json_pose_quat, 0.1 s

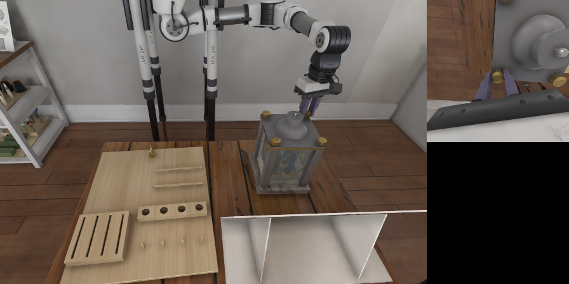R 594 419 225, 0 0 -100, 27 -96 0, 25. Base. Camera 1183 65 646, -74 8 -67, 8 100 3
{"arm": {"position": [0.594, 0.419, 0.225], "rotation": [0.001, 0.990, 0.139, 0.000], "gripper": 0.025}, "base": [0.000, 0.000, 0.000]}

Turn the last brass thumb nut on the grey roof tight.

{"arm": {"position": [0.595, 0.419, 0.225], "rotation": [-0.002, 0.990, -0.140, 0.003], "gripper": 0.000}}
